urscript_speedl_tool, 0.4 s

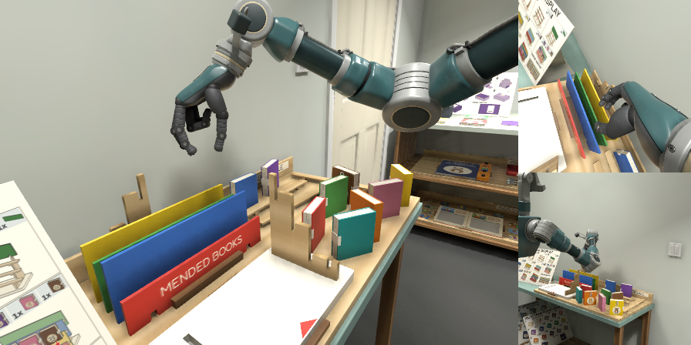R -102 124 501, 6 99 -16, -100 6 -4, 32, tips 15 24 125, 24 70 126, 7 71 126, -10 40 66, -22 39 60. Base. Camera 373, -2 34 94, 100 5 0

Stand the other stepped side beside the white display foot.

speedl(in_tool([-0.015, 0.233, 0.026, -0.24, 0.03, 1.13]), a=5)
rq_move(171)
set_thumb([0.000, 0.000, 0.000])
set_index([0.000, 0.000, 0.000])
set_middle([0.000, 0.000, 0.000])
set_ring([0.000, 0.000, 0.000])
set_little([0.000, 0.000, 0.000])
set_base([0.000, 0.000, 0.000])
